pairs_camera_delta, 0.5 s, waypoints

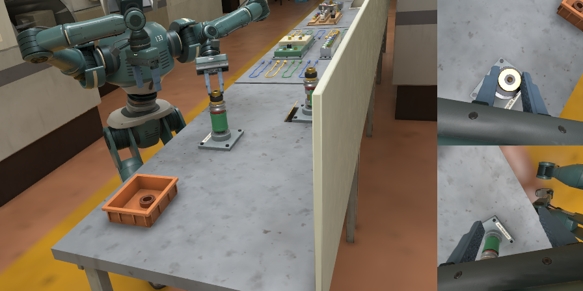R -225 -193 1302, 12 89 44, -74 -21 63, 80. L -10 -187 1376, 13 96 -24, -99 14 0, 31. Base. Camera 617, -11 -89 -43

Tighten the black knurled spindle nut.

R: position x=+1 y=+1 z=-1 rotation rx=+0.1 ry=+0.0 rz=+0.0 | L: position x=+0 y=+1 z=+0 rotation rx=+1.6 ry=-0.3 rz=+0.1 grip=+15 | base forward=+0 left=+0 turn_left=+0.0
